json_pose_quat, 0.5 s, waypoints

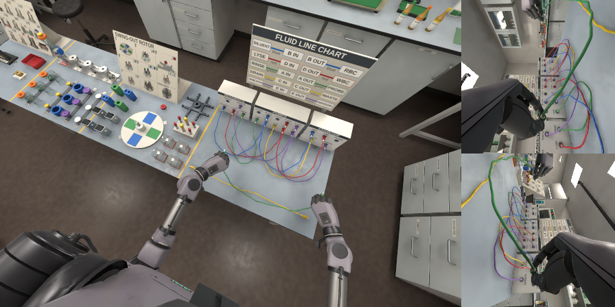R 461 -296 147, 81 -15 -57, 39 87 31, 0, tips 12 37 124, 21 58 125, 5 45 63, -12 43 56, -28 40 51. L 461 178 152, 82 20 -53, -41 85 -32, 0, tips 11 -37 124, 21 -58 126, 5 -45 63, -12 -43 56, -28 -40 51. Base. Camera 211 23 926, 33 15 -93, 42 -91 0
{"right": {"position": [0.461, -0.296, 0.147], "rotation": [0.461, 0.253, 0.849, 0.046], "gripper": 0.000, "thumb": [0.012, 0.037, 0.124], "index": [0.021, 0.058, 0.125], "middle": [0.005, 0.045, 0.063], "ring": [-0.012, 0.043, 0.056], "little": [-0.028, 0.040, 0.051]}, "left": {"position": [0.461, 0.178, 0.152], "rotation": [0.484, -0.269, 0.832, -0.035], "gripper": 0.000, "thumb": [0.011, -0.037, 0.124], "index": [0.021, -0.058, 0.126], "middle": [0.005, -0.045, 0.063], "ring": [-0.012, -0.043, 0.056], "little": [-0.028, -0.040, 0.051]}, "base": [0.000, 0.000, 0.000]}

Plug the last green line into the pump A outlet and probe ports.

{"right": {"position": [0.488, -0.297, 0.165], "rotation": [0.417, 0.150, 0.895, 0.057], "thumb": [0.020, 0.048, 0.120], "index": [0.020, 0.046, 0.120], "middle": [0.005, 0.046, 0.062], "little": [-0.027, 0.039, 0.051]}, "left": {"position": [0.482, 0.132, 0.166], "rotation": [0.435, -0.151, 0.886, -0.057], "thumb": [0.020, -0.063, 0.113], "index": [0.019, -0.032, 0.112], "middle": [0.005, -0.044, 0.063], "little": [-0.027, -0.039, 0.052]}}
